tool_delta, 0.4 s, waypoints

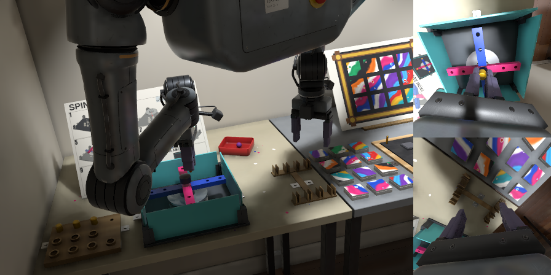R 238 511 1014, 0 100 0, 83 0 -55, 76. L -103 517 949, -1 100 0, -11 0 -99, 16. Base. Camera 645, -5 42 90, 99 11 0

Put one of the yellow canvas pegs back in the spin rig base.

R500500500 L568476503501501487484
